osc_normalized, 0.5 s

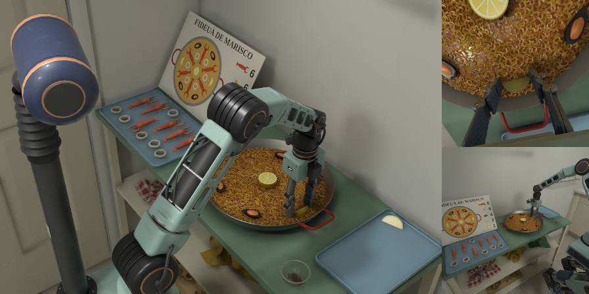R 543 77 822, 1 0 -100, 100 0 1, 56. Base. Camera -303 -703 1898, 47 63 -61, 80 -60 0

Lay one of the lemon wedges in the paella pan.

[0.000, 0.000, 0.000, 0.000, 0.000, 0.000, 0.01, 0.000, 0.000, 0.000]
